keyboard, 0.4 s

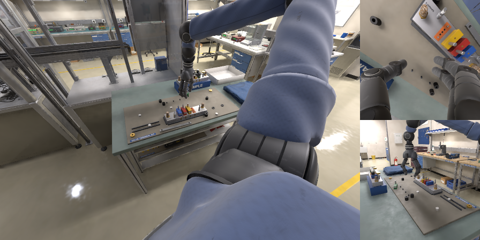R 49 464 755, 0 100 -1, -51 -1 -86, 64, tips 0 -44 176, 15 43 178, -15 42 178. Base. Head -48 44. Camera 586, 0 70 72, 100 0 0

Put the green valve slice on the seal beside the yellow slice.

> a5 f14 w84 i1 e40 x1
